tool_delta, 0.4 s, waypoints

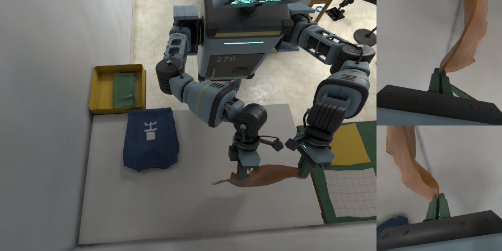R 175 612 59, 4 79 -61, 4 -61 -79, 4. L 375 612 69, 2 79 -61, -4 61 79, 3. Base. Camera 1114, 1 94 35, 100 -1 0

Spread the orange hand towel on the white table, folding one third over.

R499484506500500500496 L500516506500500500498
